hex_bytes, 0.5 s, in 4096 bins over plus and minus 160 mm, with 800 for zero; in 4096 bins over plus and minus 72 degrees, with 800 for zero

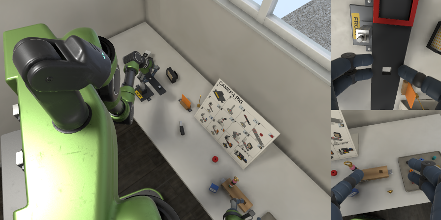R 327 1036 173, 65 64 40, 52 0 -85, 69, tips 0 -44 146, 12 42 147, -12 42 147. L -94 1169 950, 7 100 5, 81 -9 58, 33, tips 0 25 126, 12 -25 130, -12 -25 130. Base. Camera 2124, 0 85 53, 100 0 0

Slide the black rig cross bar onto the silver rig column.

80080080080080080072B8008008008008008008008008009356B67E88167E77EBDAB800800800800800800800800800800800800
